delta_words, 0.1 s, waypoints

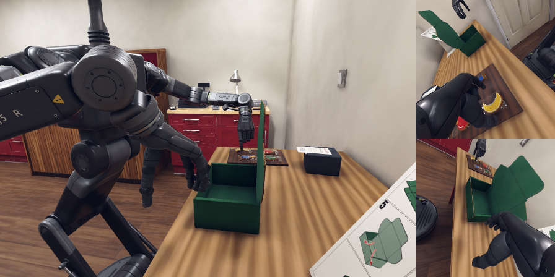R -70 192 359, -4 100 -4, 72 6 69, 84, tips 15 -3 124, 21 96 126, 4 97 125, -13 96 122, -27 94 107. L 155 295 989, 0 100 0, 16 0 99, 48, tips 15 -4 124, 15 -90 125, 6 -43 74, -10 -40 66, -22 -39 60. Base. Camera 1189, 0 25 97, 100 2 0

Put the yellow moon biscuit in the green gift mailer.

R right 1 tipaway 0 close 1t501501500m500499501r500500500l499503498 L right 1 down 4 away 1 tipaway 0 close 3t500498497i500505492m500499500r500500501l500500500 B500500500
